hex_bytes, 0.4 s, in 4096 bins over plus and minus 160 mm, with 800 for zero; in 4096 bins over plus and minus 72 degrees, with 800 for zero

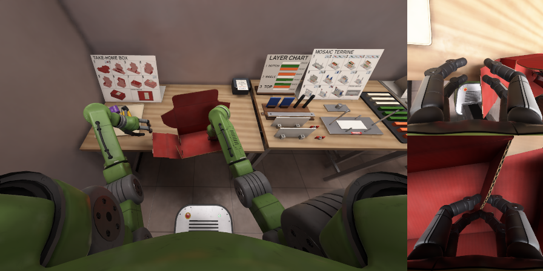R 62 693 430, -2 98 18, 99 0 13, 0, tips 20 5 140, 18 18 145, -18 10 147, -18 2 142. L -313 603 421, 30 89 35, 93 -36 11, 30, tips 18 23 147, 18 -23 146, -18 -23 146, -18 23 146. Base. Head 0 57. Camera 723, 0 84 54, 100 0 0

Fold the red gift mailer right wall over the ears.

7FE80080A79A8097EBFFF8008008007F3801800800800800800800800612A8D7829037217A9C31800800800800800800800800800800800800800800800800800
